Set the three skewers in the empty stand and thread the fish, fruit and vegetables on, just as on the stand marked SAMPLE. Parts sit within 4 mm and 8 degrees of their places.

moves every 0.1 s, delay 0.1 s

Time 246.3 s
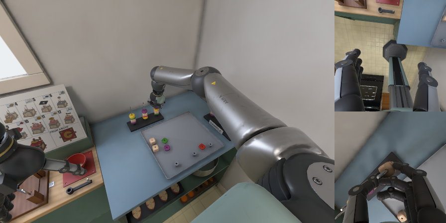C543 R479652429489593536597517484000t500473646i523514647m500485623r477480610e529561345 L424593279500600500585500553126t500576645i523426647m500426647r477426647e381503219 E468542

Rt500492501
Rt500494500
hold
Rt500497499
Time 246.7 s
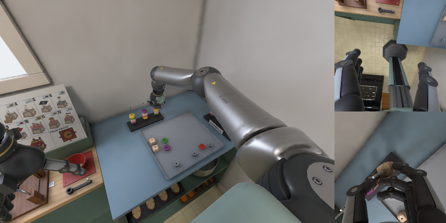C544 R479652429490593536597517484002t500465647i523513646m500485623r477480610e529561345 L423593279500600500585500553126t500576645i523426647m500426647r477426647e381503219 E468542

Rt500498499
Rt500497499
Rt500497499
Rt500496499
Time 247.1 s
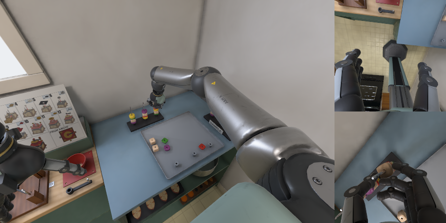C544 R479652429490593536597517484006t500461645i523513646m500485623r477480610e529561345 L423593279500600500585500553126t500576645i523426647m500426647r477426647e381502219 E468542

hold
hold
R504496492
R507494485
R511493478500499500500
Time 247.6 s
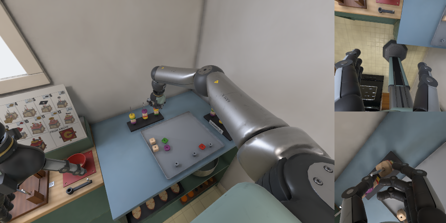C544 R480651426490593536597517484008t500459645i523513646m500485623r477480610e534559346 L424593279500600500585500553126t500576645i523426647m500426647r477426647e381503219 E468542

R514493470500498500500e535485503
R517499462500493500500
R517506456500488500500
R517511454499484500500
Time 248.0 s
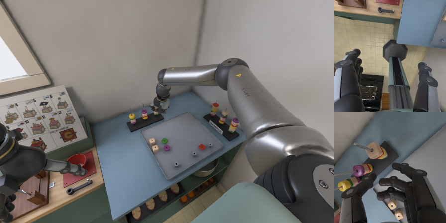C543 R487652410486593535598517494008t500459645i523513646m500485623r477480610e553555346 L423594279500600500585500553126t500576645i523426647m500426647r477426647e381503220 E468542

R515511457499482501500
R515513459500482501500
R514513460500482500500
R514514459499482500500
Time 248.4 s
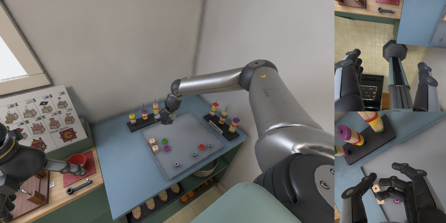C543 R493658392477593530596517521008t500459645i523513646m500485623r477480610e570556343 L423594279500600500585500553126t500576645i523426647m500426647r477426647e380503220 E468542

R514515459499483500500
R512515463499487500500e518505494
R509513471500491501500e515506494
R506511480500494500500e511509496
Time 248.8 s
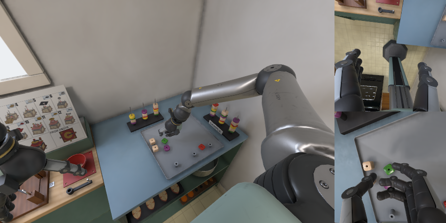C543 R498665377471593524590517540008t500459645i523513646m500485623r477480610e580558339 L423594279500600500585500553126t500576645i523426647m500426647r477426647e380503220 E468542

R503508488500497500500e505508498
R501506494e501507499
R501504497e498505500
R500502499
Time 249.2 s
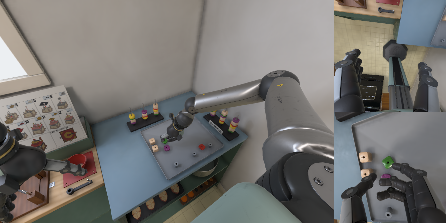C543 R499669374471593523589517542008t500459645i523513646m500485623r477480610e582561338 L423595279500600500585500553126t500576645i523426647m500426647r477426647e380503220 E468542

hold
hold
hold
R498504502
R495510505
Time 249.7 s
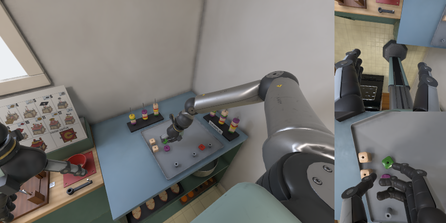C543 R499670374471593523589518542008t500459645i523513646m500485623r477480610e581562339 L423595279500600500585500553126t500576645i523426647m500426647r477426647e380503220 E468542

R494516507
R494520508500500500500
R497518504
R499514500
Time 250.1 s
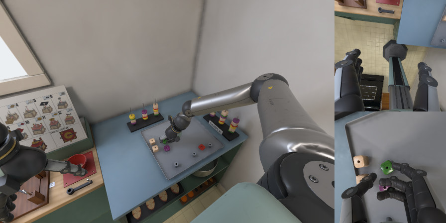C543 R497678377471593523589517542008t500459645i523513646m500485623r477480610e575566340 L423595279500600500585500553126t500576645i523426647m500426647r477426647e381503220 E468542

R500508498
R500504498
R500501499
hold
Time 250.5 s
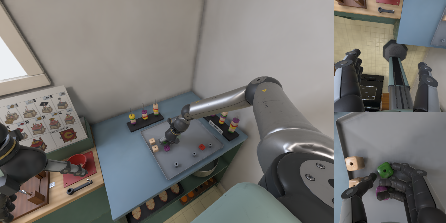C543 R497681377471593523589518542008t500459645i523512646m500485623r477480610e574567341 L423595279500600500585500553126t500576645i523426647m500426647r477426647e380503220 E468542

R500500499i500501501
hold
Rt500507500
Rt500506500
Rt500506500i500502501
Rt500505500i500503501
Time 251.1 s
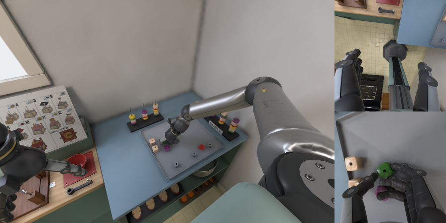C543 R497681378471593523589517542004t500463645i523512646m500485623r477480610e574567341 L423595279500600500585500553126t500576645i523426647m500426647r477426647e380503220 E468542

Rt500505500i500504501
Rt500505500
Rt500505500
Rt500505500
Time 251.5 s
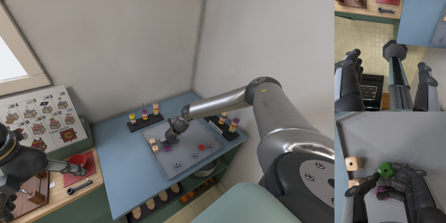C543 R497681377471593523589518542000t500468645i523513646m500485623r477480610e574567341 L423595279500600500585500553126t500576645i523426647m500426647r477426647e380503220 E468542

hold
Ri500501501
Ri500499501
Ri500498501
